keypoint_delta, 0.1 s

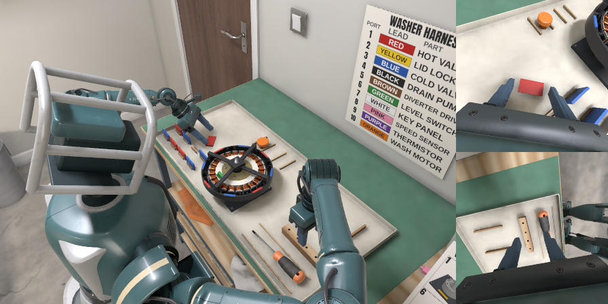R 146 721 487, -1 100 1, -83 0 -56, 46. L -140 838 1031, 62 77 -14, -21 -1 -98, 70. Base. Camera 878, -5 67 74, 100 7 0

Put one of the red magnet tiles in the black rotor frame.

L499501501501499498501499498 B500500500
